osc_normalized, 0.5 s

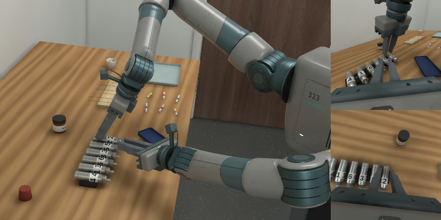R 454 -576 47, 25 -35 -90, -81 -58 0, 29. L 467 -457 68, -1 -97 -26, -100 1 0, 16. Camera 1325 427 876, -66 -57 -48, -68 73 8

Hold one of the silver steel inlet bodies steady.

[0.002, -0.001, -0.051, 0.000, 0.000, 0.000, 0.54, 0.000, 0.000, 0.000, 0.000, 0.000, 0.000, 0.75]
